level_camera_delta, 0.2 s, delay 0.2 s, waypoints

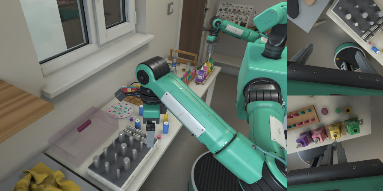R 495 596 1459, 0 100 -1, 61 1 80, 11. L 21 468 490, -2 100 -1, 3 1 100, 110. Base. Camera 783, 0 56 83, 100 0 0

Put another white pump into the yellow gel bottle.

R500532501500500500497 L501500499501500500500 B500500500
